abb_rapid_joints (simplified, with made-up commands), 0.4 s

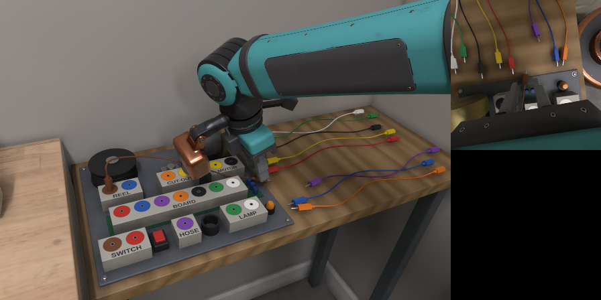R joints -31 0 113 -19 73 -69, 572 226 39, 9 -31 -95, -96 -29 1, 30. Camera 52 408 461, 80 -18 -57, -18 -98 5
MoveAbsJ [-30.9,0.4,112.9,-18.9,72.6,-69.1], v10, fine, tool0;
g_MoveTo 30.1;

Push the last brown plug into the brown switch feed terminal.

MoveAbsJ [-30.2,1.0,114.9,-19.5,69.4,-70.4], v80, fine, tool0;
